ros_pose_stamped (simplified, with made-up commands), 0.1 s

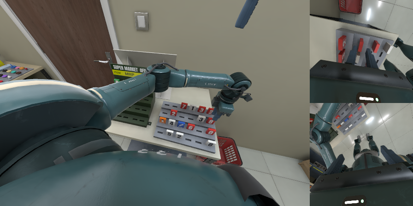R 288 -3 539, 0 0 -100, 0 -100 0, 110. L 534 -13 118, 0 -1 -100, -93 -36 1, 27. Base. Head 37 47. Camera 93 48 557, 55 41 -73, 60 -80 0
right_pose: {position: {x: 0.2883, y: -0.0034, z: 0.5390}, orientation: {x: -1.000, y: 0.000, z: 0.000, w: 0.000}}
right_gripper: {position: 0.1100}
left_pose: {position: {x: 0.5337, y: -0.0127, z: 0.1180}, orientation: {x: 0.823, y: -0.568, z: 0.003, w: 0.006}}
left_gripper: {position: 0.0268}
base: {forward: 0.0000, left: 0.0000, turn_left: 0.000}
head: {pan: 0.642, tilt: 0.822}

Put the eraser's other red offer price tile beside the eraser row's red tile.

right_pose: {position: {x: 0.2883, y: -0.0033, z: 0.5390}, orientation: {x: -1.000, y: 0.000, z: 0.000, w: 0.000}}
left_pose: {position: {x: 0.5345, y: -0.0120, z: 0.1110}, orientation: {x: 0.823, y: -0.568, z: 0.003, w: 0.006}}
base: {forward: 0.0000, left: -0.0001, turn_left: 0.000}
head: {pan: 0.639, tilt: 0.820}
